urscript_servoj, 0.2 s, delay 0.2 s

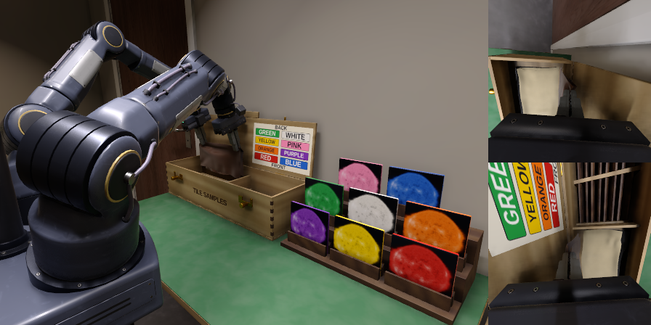R joints -31 81 23 27 -52 74 -43, 641 162 199, 31 0 -95, -95 0 -31, 2. L joints 8 43 -9 67 -11 48 -101, 640 361 198, 30 0 -95, 95 0 30, 2. Torso joints 572. Base. Camera -38 -610 412, 66 71 -25, 73 -68 -3
servoj([-0.5414, 1.4213, 0.3993, 0.4781, -0.9003, 1.2993, -0.7589]) # right
rq_move(250) # right
servoj([0.1446, 0.7544, -0.1535, 1.1762, -0.1920, 0.8344, -1.7597]) # left
rq_move(250) # left
set_torso([0.572])
set_base([0.000, 0.000, 0.0000])

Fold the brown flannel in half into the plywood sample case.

servoj([-0.5338, 1.4057, 0.3972, 0.5117, -0.9017, 1.2879, -0.7468]) # right
rq_move(244) # right
servoj([0.1410, 0.7510, -0.1549, 1.1818, -0.1939, 0.8321, -1.7558]) # left
rq_move(247) # left
set_base([0.000, 0.000, 0.0002])
